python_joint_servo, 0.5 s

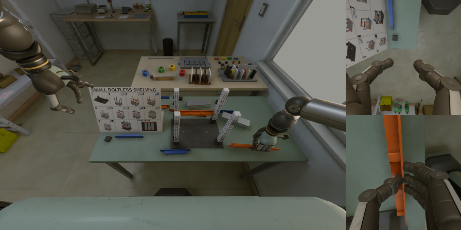R joints 97 75 -121 103 -70 -2 -60, 400 -470 808, -8 0 -100, -99 6 8, 0, tips 0 -8 144, 23 7 146, 0 6 146, -23 6 146. L joints 158 55 -143 116 -84 34 133, 433 369 1120, -1 0 -100, -100 5 1, 34, tips 0 27 145, 23 -102 129, 0 -25 146, -23 -101 131. Torso joints 722. Base. Head 0 52. Camera 129 -1 1442, 62 0 -79, 0 -100 0
right.servo_j([1.686, 1.316, -2.105, 1.801, -1.225, -0.027, -1.043])
right.gripper.move(0.000)
right.move_thumb(0.000, -0.008, 0.144)
right.move_index(0.023, 0.007, 0.146)
right.move_middle(0.000, 0.006, 0.146)
right.move_ring(-0.023, 0.006, 0.146)
left.servo_j([2.754, 0.953, -2.496, 2.018, -1.462, 0.589, 2.319])
left.gripper.move(0.034)
left.move_thumb(0.000, 0.027, 0.145)
left.move_index(0.023, -0.102, 0.129)
left.move_middle(0.000, -0.025, 0.146)
left.move_ring(-0.023, -0.101, 0.131)
torso.move(0.722)
base.move(0.000, 0.000, 0.000)
head.move(-0.001, 0.901)

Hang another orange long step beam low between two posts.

right.servo_j([1.710, 1.325, -2.087, 1.815, -1.267, -0.018, -1.038])
right.gripper.move(0.001)
right.move_thumb(0.000, 0.024, 0.122)
right.move_index(0.023, -0.011, 0.137)
right.move_middle(0.000, -0.012, 0.137)
right.move_ring(-0.023, -0.013, 0.136)
left.move_thumb(0.000, 0.026, 0.144)
left.move_index(0.023, -0.103, 0.129)
left.move_ring(-0.023, -0.103, 0.129)
